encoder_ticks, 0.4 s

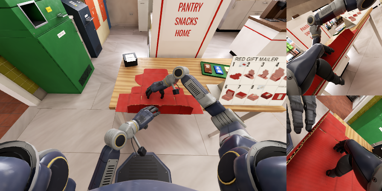R joints 35 58 -67 80 81 -79 -51, 503 -84 817, 1 0 -100, 8 100 0, 76, tips 13 3 125, 21 95 125, 4 93 125, -13 96 122, -27 97 106. L joints 19 -29 -43 129 18 -49 -40, 331 -50 833, 35 -36 -86, -61 61 -50, 96, tips 15 10 123, 21 -104 125, 4 -104 125, -18 -106 121, -28 -100 104. Torso joints 490. Base. Head 0 52. Camera 105 0 1345, 62 0 -79, 0 -100 0
2451,2704,1286,2955,2975,1144,1462,76,13,3,125,21,95,125,4,93,125,-13,96,122,-27,97,106,2260,1715,1556,3514,2258,1491,1590,96,15,10,123,21,-104,125,4,-104,125,-18,-106,121,-28,-100,104,490,0,0,2048,2047,2640

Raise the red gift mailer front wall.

2454,2695,1282,2949,2972,1146,1454,81,15,0,125,21,95,125,4,96,125,-13,96,122,-28,96,106,2032,1584,1773,3546,2547,1712,1352,96,15,10,123,21,-103,125,4,-103,125,-15,-104,122,-27,-101,104,489,0,0,2048,2045,2638
